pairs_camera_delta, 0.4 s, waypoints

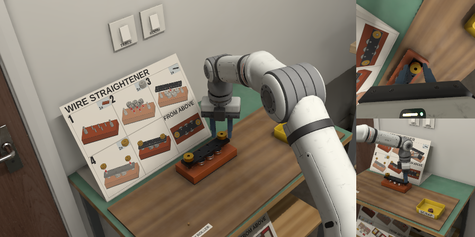R 133 45 1200, 9 81 58, 98 3 -21, 37. Camera 825, -10 -81 -57

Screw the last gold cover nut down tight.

position x=+0 y=+0 z=+0 grip=-14
